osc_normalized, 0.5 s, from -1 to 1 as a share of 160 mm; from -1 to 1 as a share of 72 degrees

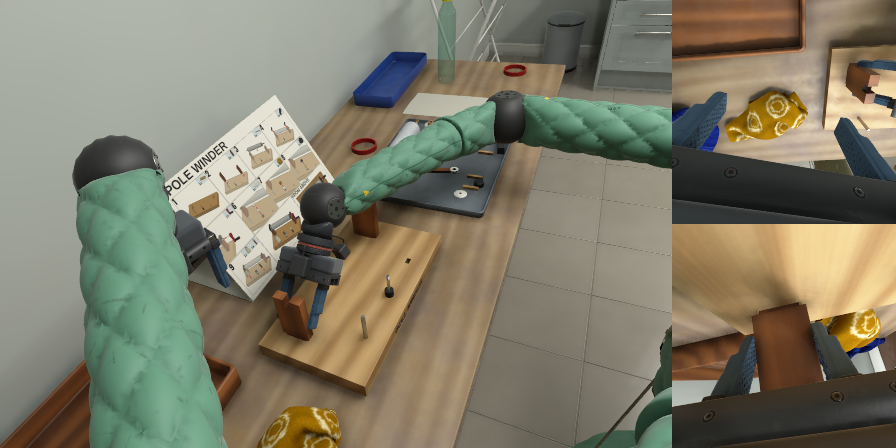R 677 413 73, -19 68 -71, -96 -27 0, 55. L 661 583 279, 0 0 -100, 0 -100 0, 110. Base. Camera 182 702 732, 59 -50 -63, -72 -68 -13

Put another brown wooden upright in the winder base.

[-0.002, 0.003, -0.014, 0.005, 0.000, 0.000, -0.53, 0.000, 0.000, 0.000, 0.000, 0.000, 0.000, -1.00, 0.000, 0.000, 0.000]
